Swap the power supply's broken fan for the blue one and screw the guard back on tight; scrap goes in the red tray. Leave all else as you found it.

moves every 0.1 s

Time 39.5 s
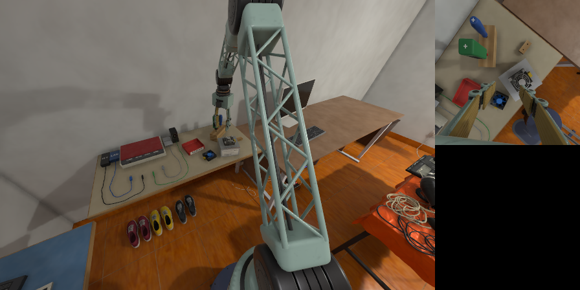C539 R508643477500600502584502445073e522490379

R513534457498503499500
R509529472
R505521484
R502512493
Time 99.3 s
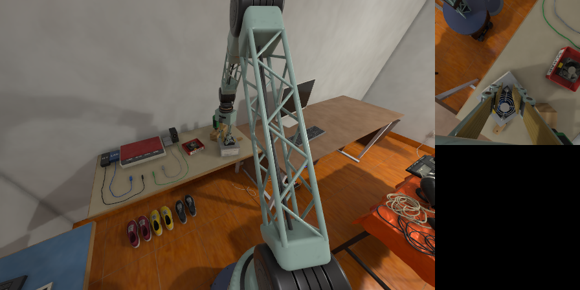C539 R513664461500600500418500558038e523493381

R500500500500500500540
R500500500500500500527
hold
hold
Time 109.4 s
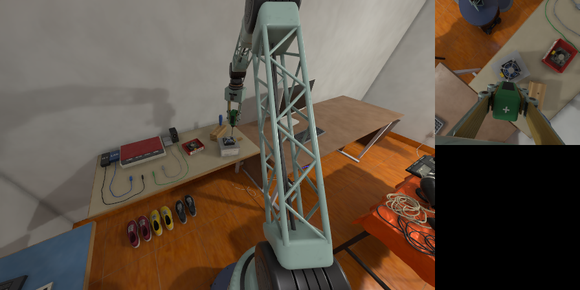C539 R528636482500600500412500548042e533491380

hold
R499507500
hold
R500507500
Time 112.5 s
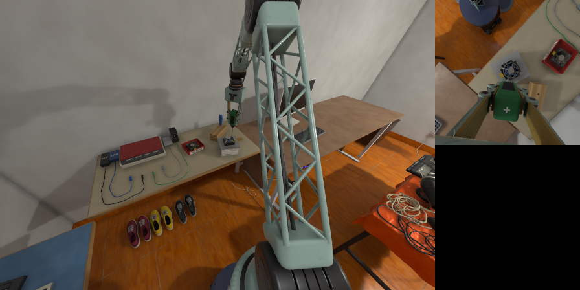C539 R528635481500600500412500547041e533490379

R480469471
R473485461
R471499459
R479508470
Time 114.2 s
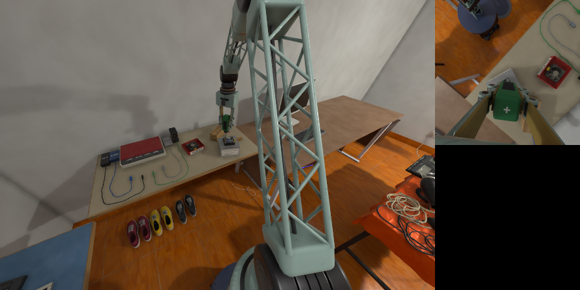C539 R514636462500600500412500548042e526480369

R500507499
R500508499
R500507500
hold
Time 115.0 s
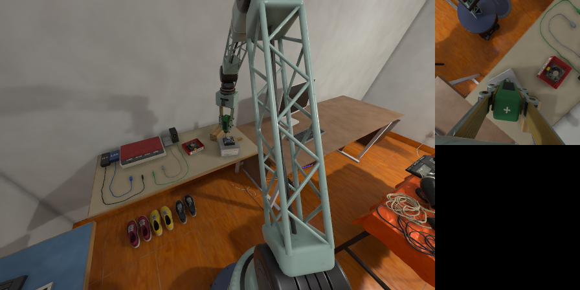C539 R514636462500600500412500548041e526480369

hold
R500507499
hold
hold
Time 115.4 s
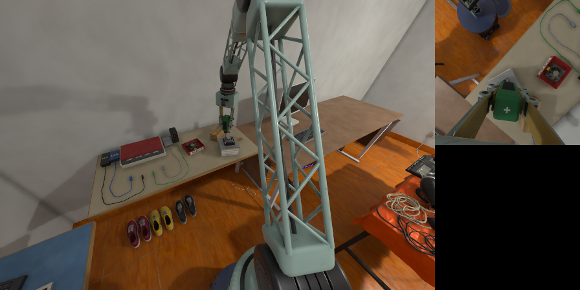C539 R514636462500600501412500548041e526480369

R500507500
hold
hold
hold
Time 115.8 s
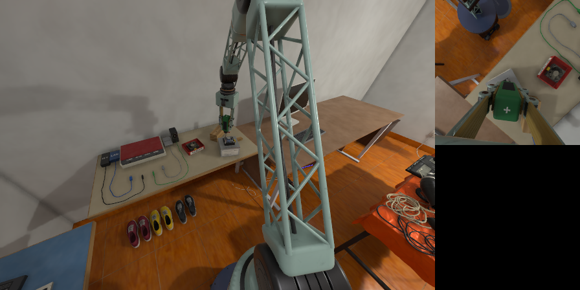C539 R514636462500600500412500548041e526481369

R500507499
hold
hold
R500507500
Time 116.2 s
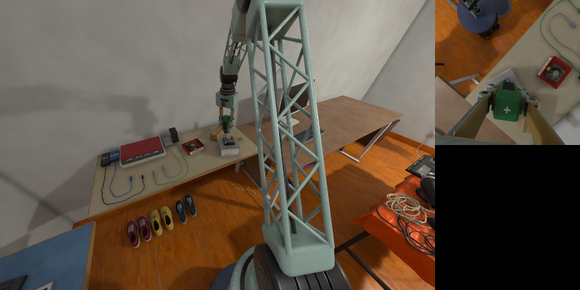C539 R514636462500600500412500548041e526481369

hold
hold
hold
R500507499
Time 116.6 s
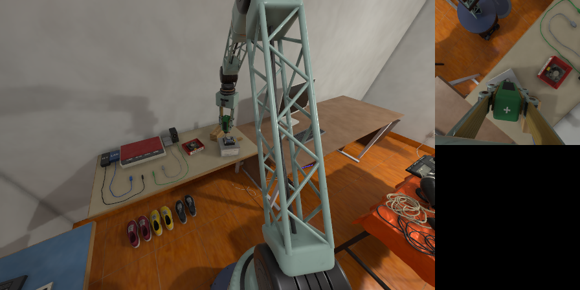C539 R514637462500600500412500548041e526481369

hold
hold
hold
hold
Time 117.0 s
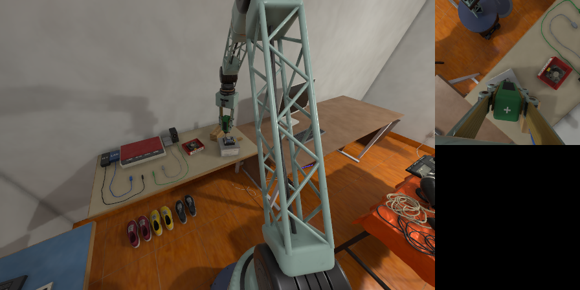C539 R514637462500600500411500546041e525481369

hold
hold
R500507500
hold
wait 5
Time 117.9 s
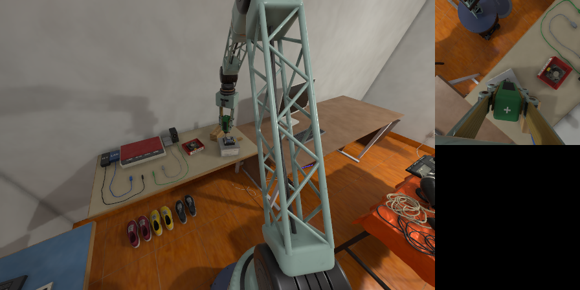C539 R514637462500600500412500547041e525481369

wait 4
R500497499
R500487501
R496481511
R493479524
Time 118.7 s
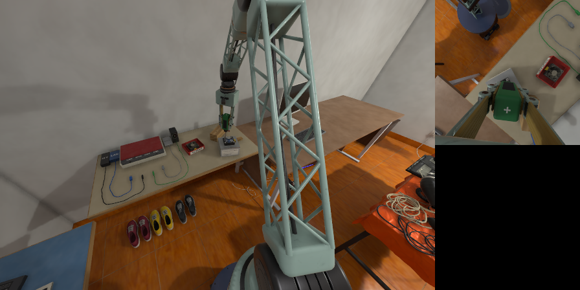C539 R514634463500600500412500547041e526480368

R487492540
R483499550
R482504555
R482508556
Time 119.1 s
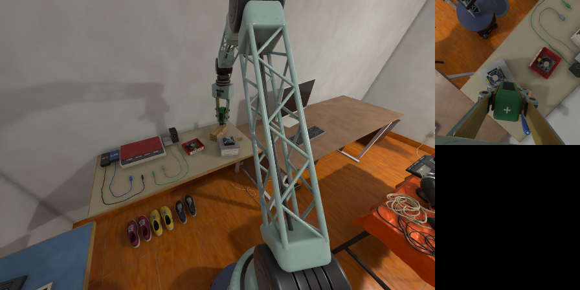C539 R508630480500600498412502548041e522493381

R482512556
R481516554
R483519550
R485521543
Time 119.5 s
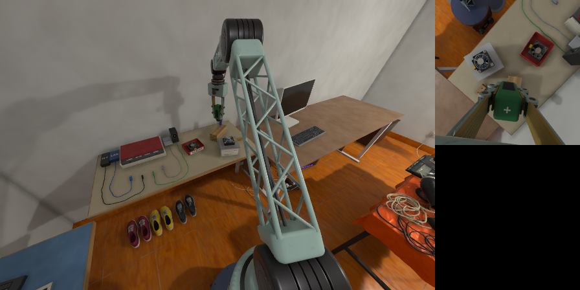C539 R500637505501600497412502548041e517515397

R490519529
R495515516
R499508507
R500504503
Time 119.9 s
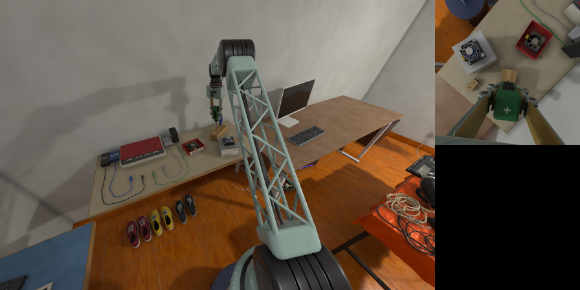C539 R497644514500600499412501548041e515525403

R500501501
hold
R500499500
hold
hold
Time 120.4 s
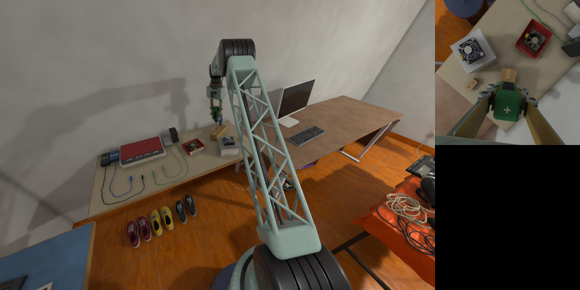C539 R497644514500600500412500548041e516524403

R500505500
R499512500
R499516500
R500515500
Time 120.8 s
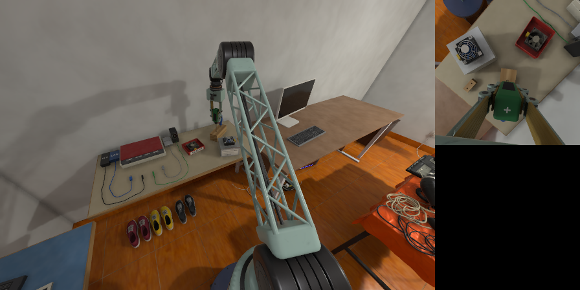C539 R497650514500600500412500548041e515527404

R501513500
R500514500
R500514500
R500515500
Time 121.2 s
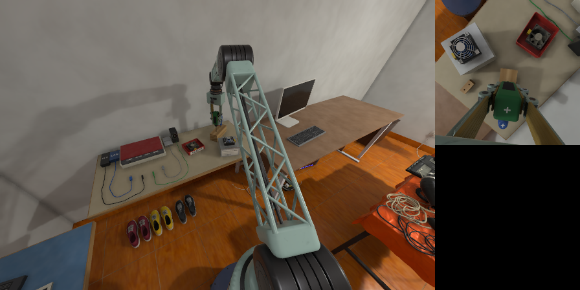C539 R497656514500600500412500548041e515529406

R500515499
R500514500
R500512500
R500510500
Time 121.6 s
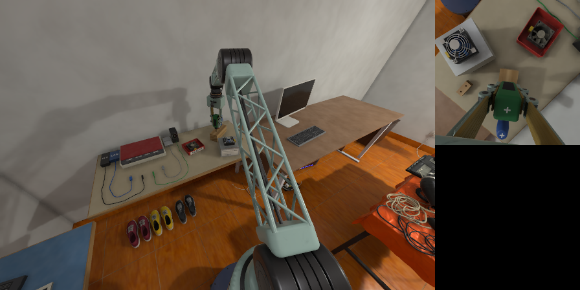C539 R497662514500600500412500548041e515532407

hold
hold
hold
hold
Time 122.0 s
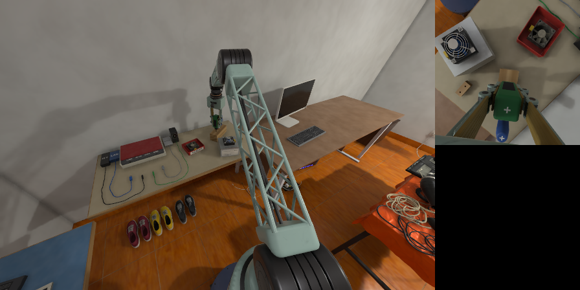C539 R497663514500600500412500548041e515532407

R500501500500500500531
hold
hold
hold
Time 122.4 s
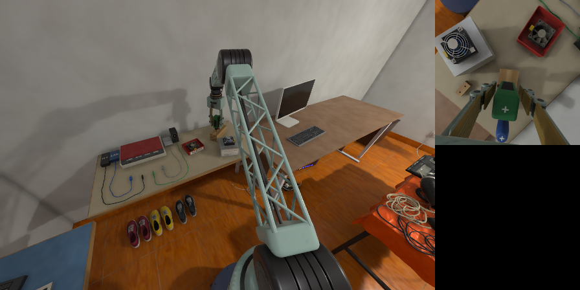C539 R497663514500600500412500548072e515532407

hold
hold
R500498500
R500487500
R500474500
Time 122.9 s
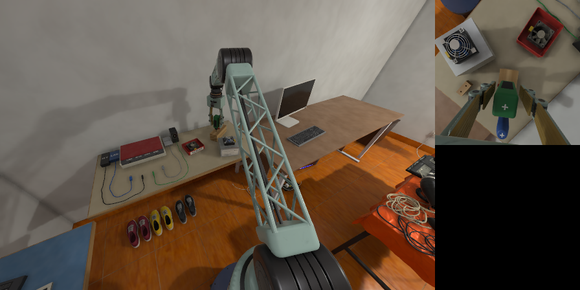C539 R497660514500600500412500548073e515531407

R500458500
R500450500
R500448499
R500452499
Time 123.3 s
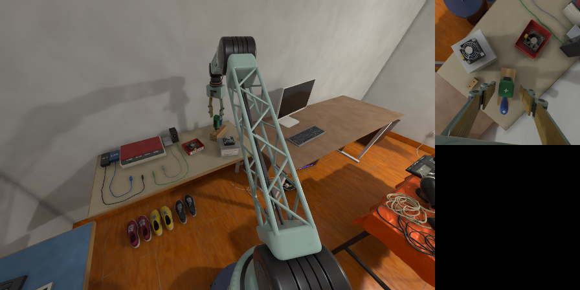C539 R497639514500600501412500548073e516523402

R502461491
R503469482
R506477469
R507484462
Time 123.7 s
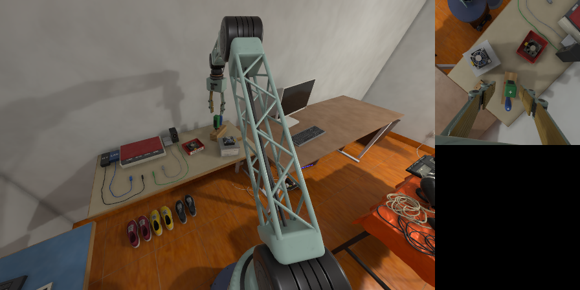C539 R499628505500600501412499548073e517510394

R506495467
R503505480
R501508491
R501504497
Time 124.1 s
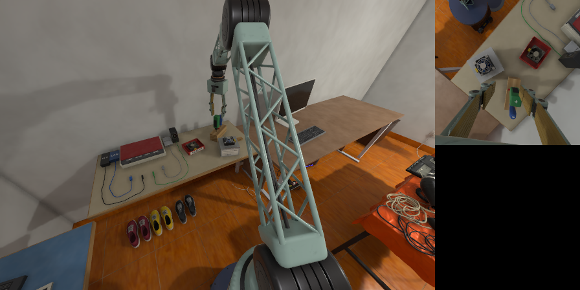C539 R500628497500600501412499548073e518501387

hold
hold
hold
hold
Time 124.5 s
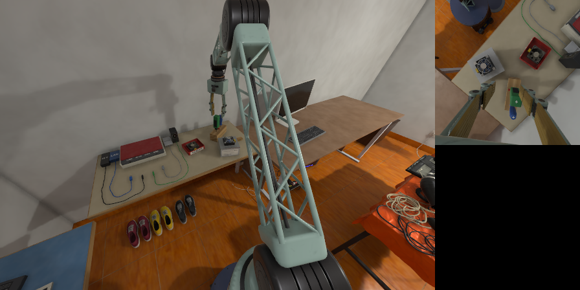C539 R500628497500600500412500548073e518502388

hold
hold
hold
hold
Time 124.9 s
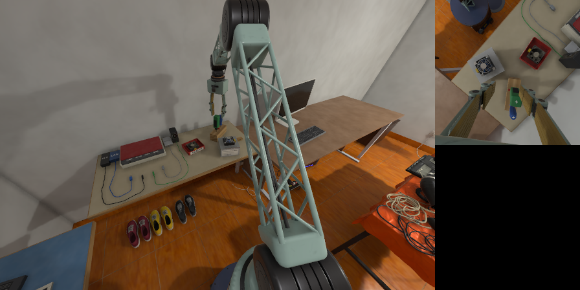C539 R500628497500600500412500548073e518502388

hold
hold
hold
hold
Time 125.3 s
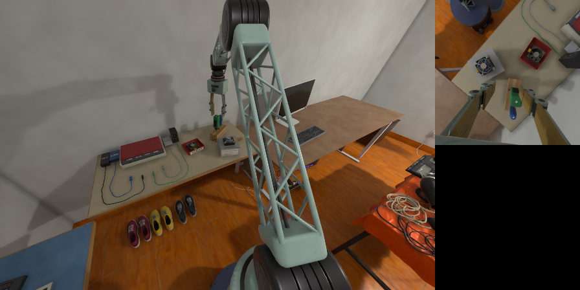C539 R500628497500600500412500548073e518502388

done
